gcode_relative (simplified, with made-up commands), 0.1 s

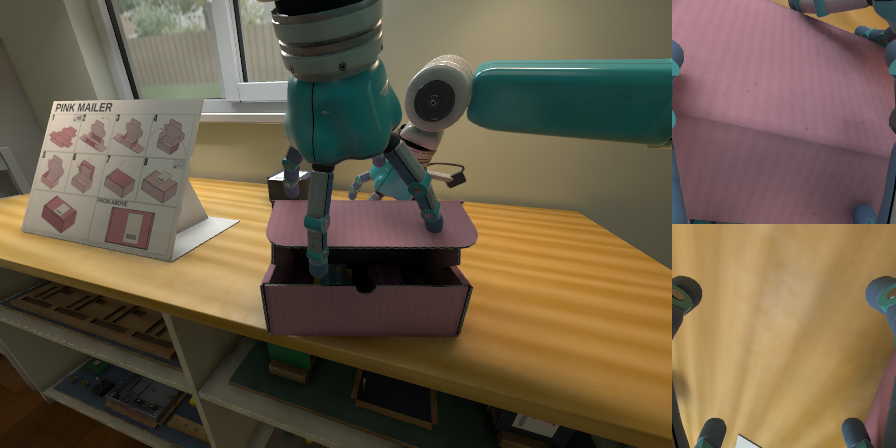R 581 -77 71, 41 20 -89, -67 72 -15, 117, tips 0 -65 123, 65 0 123, 0 65 124, -65 0 123. L 405 -18 157, 44 -15 -89, 78 -43 46, 126, tips 0 75 122, 75 0 122, 0 -75 122, -77 0 121. Base. Head 0 24. Camera 170 0 240, 91 0 -41, 0 -100 0

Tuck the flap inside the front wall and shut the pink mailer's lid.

T1 G91 G1 X0.0 Y0.0 Z0.0 A0.0 B0.0 C0.0 S117.0
T2 G91 G1 X4.1 Y-0.1 Z-5.6 A-0.8 B-1.2 C-1.0 S126.1
